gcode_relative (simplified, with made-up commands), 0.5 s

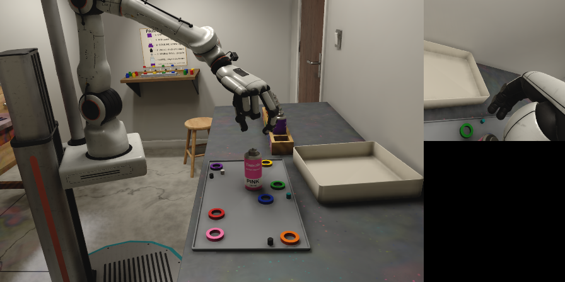R 510 -350 189, 8 -10 -99, 54 -84 12, 65, tips 22 23 177, 34 109 178, 9 110 178, -14 57 94, -30 55 85. Base. Camera 142 -1244 517, 23 90 -36, 96 -27 -6

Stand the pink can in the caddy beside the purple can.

G91 G1 X-24.6 Y-32.4 Z-18.7 A0.0 B0.1 C-0.3 S65.2
